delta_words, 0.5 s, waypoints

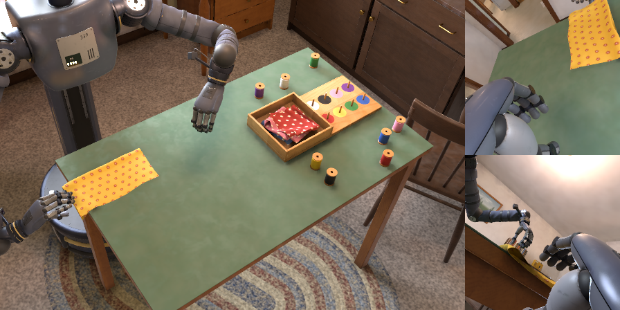R -450 1325 935, 82 34 47, 29 -94 17, 68, tips 15 5 124, 21 88 125, 4 88 125, -12 89 121, -28 91 109. L -41 1177 1166, 0 100 0, 45 0 89, 41, tips 15 -19 124, 21 -75 125, 4 -75 125, -13 -75 122, -27 -77 110. Base. Camera 1310, 3 75 66, 100 -4 0

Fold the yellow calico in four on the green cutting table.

R right 30 up 2 away 19 tipaway 0 close 1t500502500i500499500m500500500r500500500l500499501 L right 0 close 1t500501500i500501500m500500500r500500500l500500500 B500500500
